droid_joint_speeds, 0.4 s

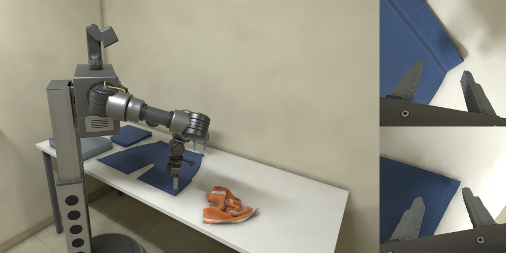R joints 79 25 -118 112 -63 -22 12, 394 -188 61, 0 -1 -100, -30 -95 1, 56. L joints 46 -9 -9 44 30 -91 61, 658 163 64, 0 0 -100, 98 -21 0, 56. Torso joints 853. Base. Camera 49 -1354 850, 31 88 -36, 95 -32 4

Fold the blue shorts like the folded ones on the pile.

[-0.05, -0.05, -0.03, -0.08, 0.07, -0.03, -0.41, 0.49, 0.04, -0.02, 0.10, -0.18, 0.01, 0.15, 0.12, 0.49, 0.000, 0.000, 0.000, 0.000]
